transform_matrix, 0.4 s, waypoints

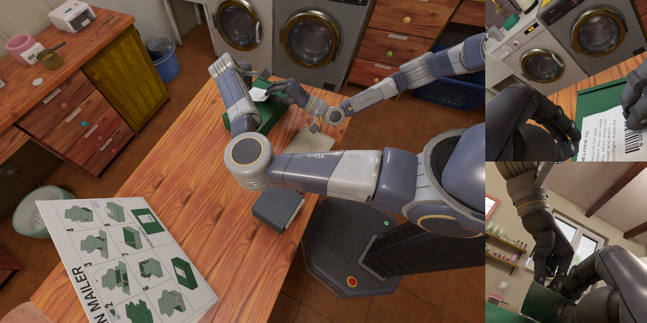R 578 -18 940, 89 33 -32, 35 -3 94, 0, tips 15 41 124, 23 53 125, 7 51 126, -10 43 56, -22 42 51. L 655 12 954, 7 -12 -99, -49 86 -14, 0, tips 15 -43 124, 24 -52 126, 6 -51 126, -10 -41 61, -22 -40 55. Base. Camera 200 472 1550, 39 -31 -87, -75 -65 -10
right matrix: -0.300 0.347 0.889 0.578 0.943 -0.034 0.331 -0.018 0.145 0.937 -0.316 0.940; gripper: 0.000; thumb: 0.015 0.041 0.124; index: 0.023 0.053 0.125; middle: 0.007 0.051 0.126; ring: -0.010 0.043 0.056; little: -0.022 0.042 0.051
left matrix: -0.871 -0.486 0.065 0.655 -0.491 0.863 -0.124 0.012 0.004 -0.140 -0.990 0.954; gripper: 0.000; thumb: 0.015 -0.043 0.124; index: 0.024 -0.052 0.126; middle: 0.006 -0.051 0.126; ring: -0.010 -0.041 0.061; little: -0.022 -0.040 0.055
base: 0.000 0.000 0.000

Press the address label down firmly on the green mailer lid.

right matrix: -0.300 0.348 0.889 0.572 0.943 -0.034 0.331 -0.018 0.145 0.937 -0.318 0.929; thumb: 0.014 0.054 0.119; index: 0.021 0.046 0.122; middle: 0.005 0.043 0.121; ring: -0.011 0.042 0.056; little: -0.021 0.041 0.051
left matrix: -0.867 -0.494 0.070 0.656 -0.499 0.859 -0.118 0.001 -0.003 -0.137 -0.991 0.947; thumb: 0.016 -0.047 0.123; index: 0.023 -0.051 0.124; middle: 0.006 -0.048 0.124; ring: -0.010 -0.040 0.061; little: -0.021 -0.040 0.055
